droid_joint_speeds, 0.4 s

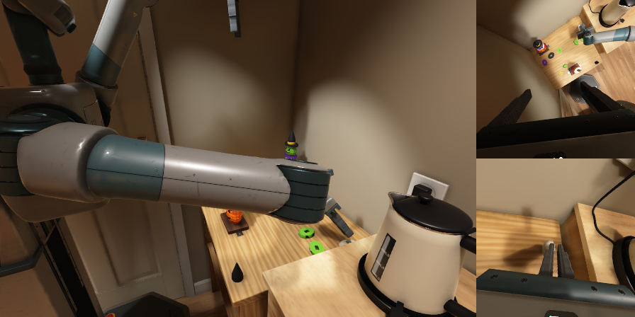R joints 80 26 -106 79 -139 76 81, 804 -270 63, 52 -41 -75, -29 -91 29, 9. L joints 152 -16 147 48 33 109 140, 612 179 713, 6 -3 -100, -48 -88 0, 128. Torso joints 712. Base. Camera 253 -659 577, 36 85 -38, 92 -40 -3

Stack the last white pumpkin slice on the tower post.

[-0.09, -0.05, 0.00, -0.24, -0.02, -0.14, -0.06, 0.92, 0.00, 0.00, 0.00, 0.00, 0.00, 0.00, 0.00, 0.00, 0.000, 0.000, 0.000, 0.000]
